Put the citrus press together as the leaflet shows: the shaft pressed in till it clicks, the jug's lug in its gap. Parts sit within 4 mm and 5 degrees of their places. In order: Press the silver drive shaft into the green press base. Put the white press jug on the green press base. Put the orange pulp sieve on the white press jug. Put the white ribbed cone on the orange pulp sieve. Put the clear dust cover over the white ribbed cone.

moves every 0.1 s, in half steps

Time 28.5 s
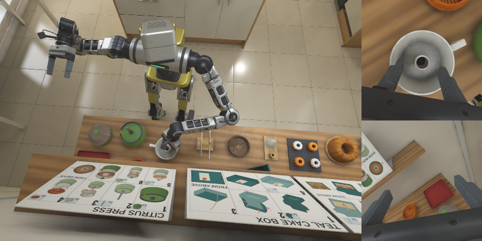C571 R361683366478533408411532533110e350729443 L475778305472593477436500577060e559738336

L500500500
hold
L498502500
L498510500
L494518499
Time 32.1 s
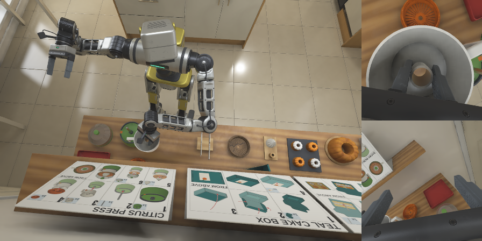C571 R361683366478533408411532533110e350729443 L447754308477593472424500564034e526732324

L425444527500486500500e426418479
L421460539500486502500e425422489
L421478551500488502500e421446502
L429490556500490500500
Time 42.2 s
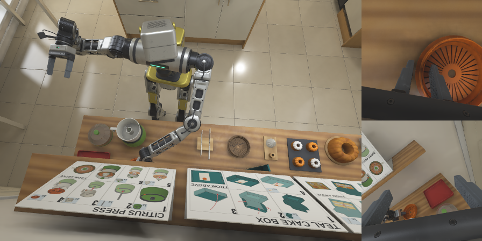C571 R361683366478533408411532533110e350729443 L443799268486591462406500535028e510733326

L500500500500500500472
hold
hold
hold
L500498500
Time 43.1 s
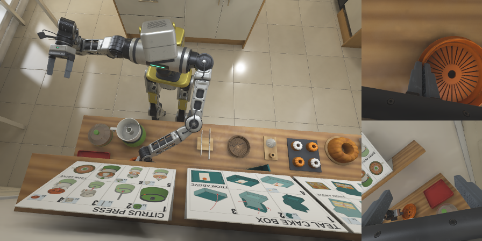C571 R361683366478533408411532533110e350729443 L443794269486591462406501535003e513731325

L539444536500504500500
L551442548
L557440553502504500500
L555436553502506500500
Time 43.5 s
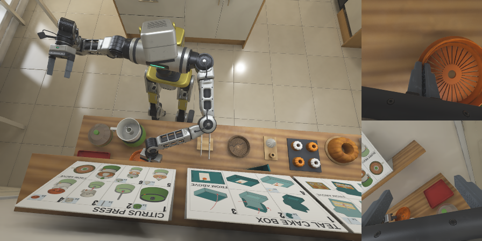C571 R361683366478533408411532533110e350729443 L454781279485591462407500538003e530726322

L549432552502506500500
L541428553502506500500
L528422553
L514418553500504498500
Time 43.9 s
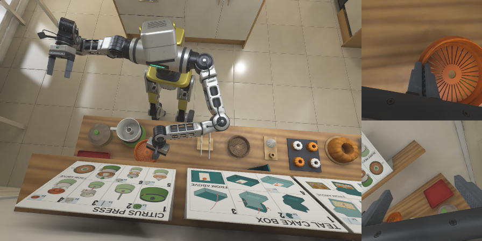C571 R361683366478533408411532533110e350729443 L462768289483591463409500541003e543720323

L490422553500506498500
L467430556502506500500
L445448558502506500500
L432466559500506500500
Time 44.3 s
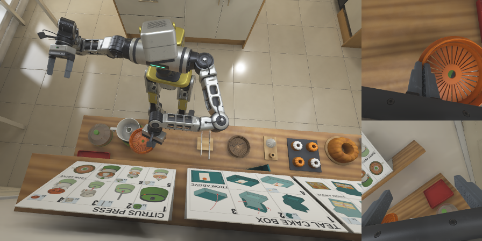C571 R361683366478533408411532533110e350729443 L456751303482592464411500545003e537714320

L424480559500506500500
L422492559
L427502556500504500500
L438506549
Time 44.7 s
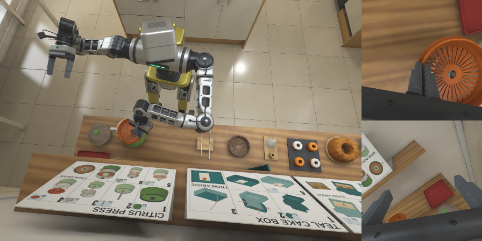C571 R361683366478533408411532533110e350729443 L440748315481592464413501549003e519712319

L456504536
L473502520
L489502508
hold
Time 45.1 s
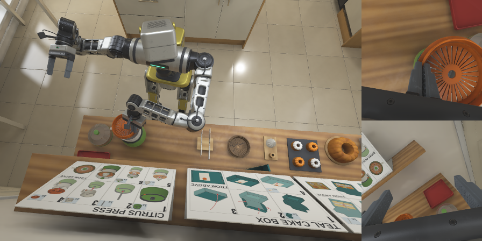C571 R361683366478533408411532533110e350729443 L433749321481591464413501549003e512712321

hold
L500500500
hold
L498508500
L498516500500500502500
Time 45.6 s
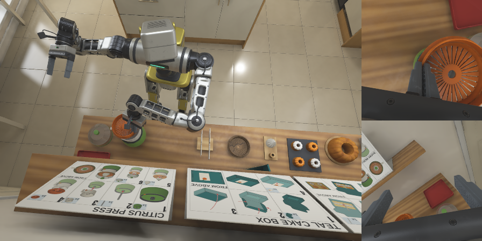C571 R361683366478533408411532533110e350729443 L433749321481591464413501549003e512713321

L498522500
L500524500
L500530498
L500538500
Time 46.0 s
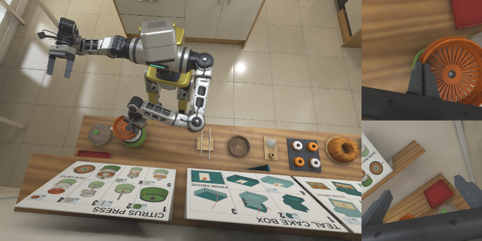C571 R361683366478533408411532533110e350729443 L433755321480591464413500549003e512716321

L500542500
L500540500
L500530500
L500520500
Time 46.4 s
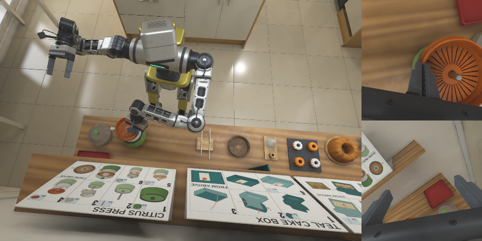C571 R361683366478533408411532533110e350729443 L433764321480591464413500549003e513720322

L500512500
hold
hold
L500504500500500500517
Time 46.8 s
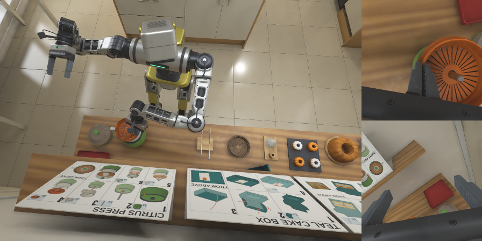C571 R361683366478533408411532533110e350729443 L433765321480591464413500549003e513721322

hold
hold
hold
L500492500
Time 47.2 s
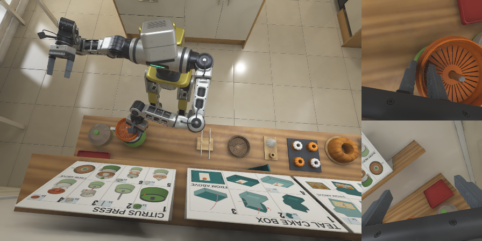C571 R361683366478533408411532533110e350729443 L433765321480591464413500549020e513721322

L500480500
L508466499
L521458497502496498500
L548462493507492497500
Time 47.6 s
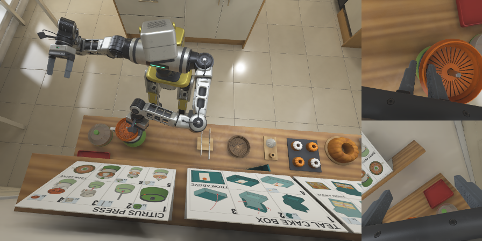C571 R361683366478533408411532533110e350729443 L436758320481592465412500547020e515718321

L579478486507490497500
L600492483507488497540
L604502483507486497540
L603506485507486497540e596498510
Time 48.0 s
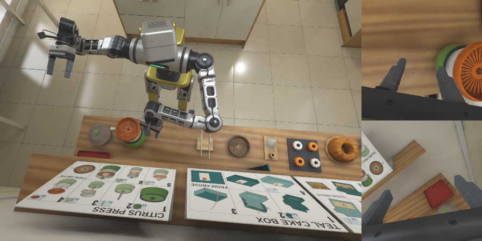C571 R361683366478533408411532533110e350729443 L458756317486594468408499539065e532717320

L605510486505486497523e603496518
L605510486504486499500
L603512487504488499500
L603514487505486497500
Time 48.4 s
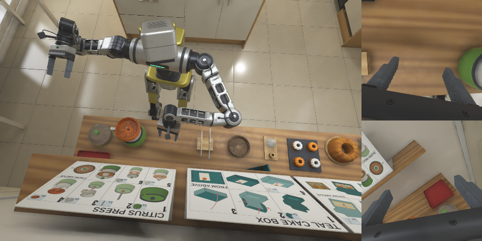C571 R361683366478533408411532533110e350729443 L481759314490595470404499529079e555717326

L605514488505486497500
L605516490504486499500
L604516492504484499500
L604516494502484498500
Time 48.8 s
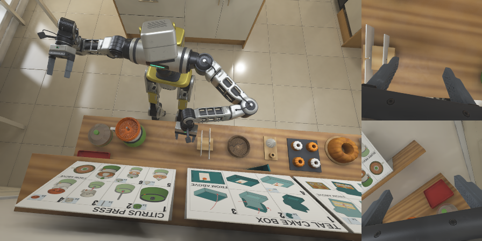C571 R361683366478533408411532533110e350729443 L501762312494596472402499519079e575716339

L602516493502486498500
L604516496502486500500
L604516496502484500500
L604516498500484498500
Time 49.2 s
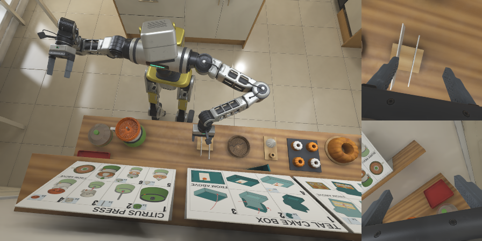C571 R361683366478533408411532533110e350729443 L527765310497596473400499506079e590711358

L604516498500484498500
L605516500500484500500
L605518502500484500500
L605518504500484500500
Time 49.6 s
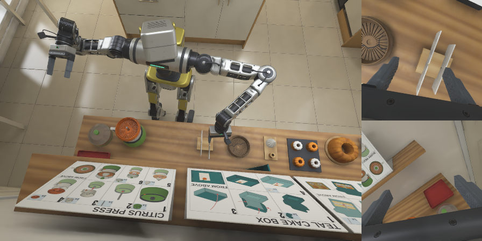C571 R361683366478533408411532533110e350729443 L550769311501596473400499494079e597703375

L605516504500484500500e512476565
L605516504498484498500
L602516505498484498500
L604518508498484500500
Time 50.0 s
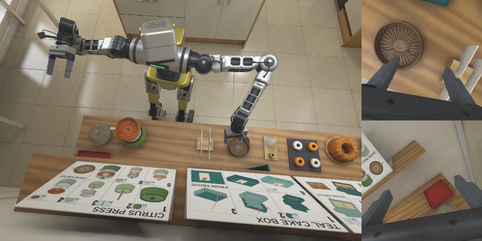C571 R361683366478533408411532533110e350729443 L573773312504596472402499482079e599698387

L604518506496484499500
L604516508496486497500
L604516508496486497500e499496520
L604516508496486497500e500498516
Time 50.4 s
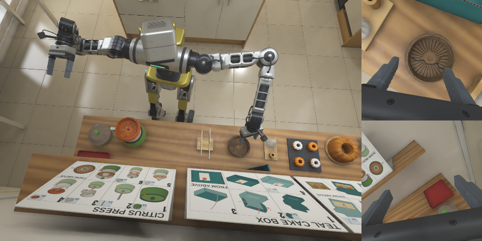C571 R361683366478533408411532533110e350729443 L596777313509595470404500471079e599695394

L602516505496486497500e500502510
L604518508494488497500
L602518505494488497500
L600516507494488497500
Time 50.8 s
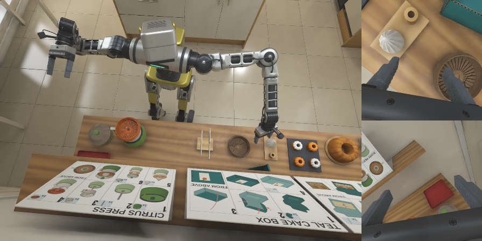C571 R361683366478533408411532533110e350729443 L619781314513594468407500462079e599695395

L592514504494490497500
L574510503496492497500
L548508501496496497500
L526504502
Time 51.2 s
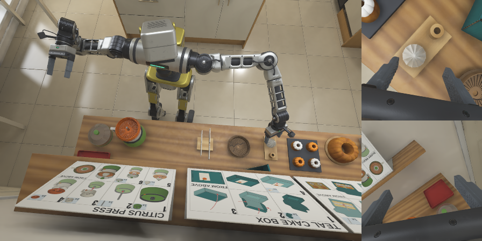C571 R361683366478533408411532533110e350729443 L632783315515593466409500458079e599697392

hold
L502500500
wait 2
L503508496
L509518493
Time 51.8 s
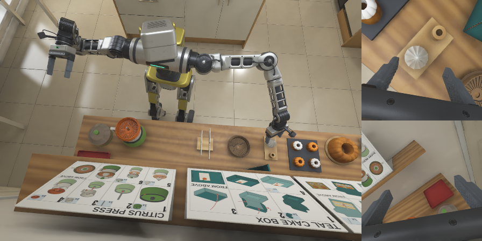C571 R361683366478533408411532533110e350729443 L634784315516593466409500458079e599698391

L516528490
L518536491
L514542490
L511544492
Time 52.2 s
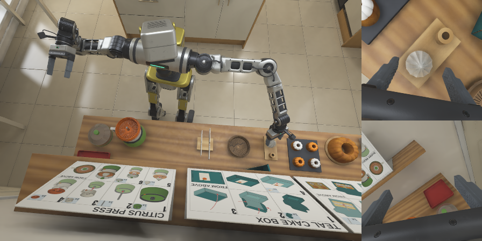C571 R361683366478533408411532533110e350729443 L637790313516593466409500458079e599702385

L507542493
L505536497
L502528498
L500520500
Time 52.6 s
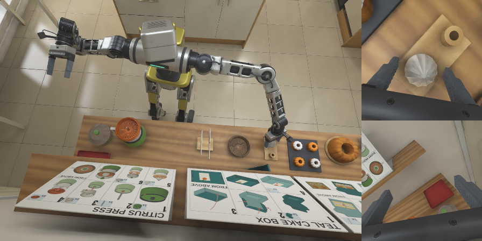C571 R361683366478533408411532533110e350729443 L638799312516593466409500458079e598705379

L500510500
hold
hold
L500500500500500500460
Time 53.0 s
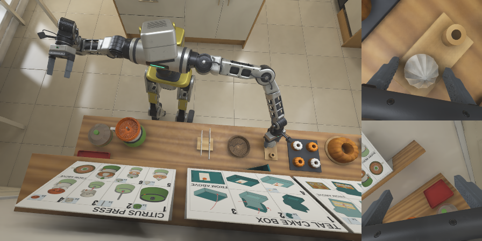C571 R361683366478533408411532533110e350729443 L638800312516593466409500458079e598705378

L500500500500500500460
L500500500500500500460
L500500500500500500490
L500498498500500500490
L500488500500500500490
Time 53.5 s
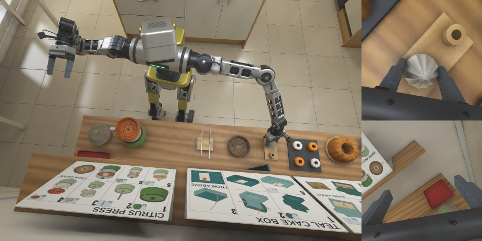C571 R361683366478533408411532533110e350729443 L638800312516593466409500458056e598705378

L498476500500502500500
L490462500500504500500
L478454501500508500500e508488542
L447458502500514500500
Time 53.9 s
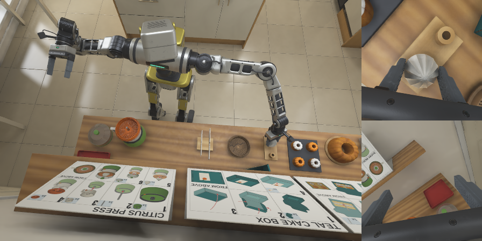C571 R361683366478533408411532533110e350729443 L636793312515593465408500461056e599703384

L417464500500520502500
L403468499500524502500
L397472498500526500500
L395474498500526500500
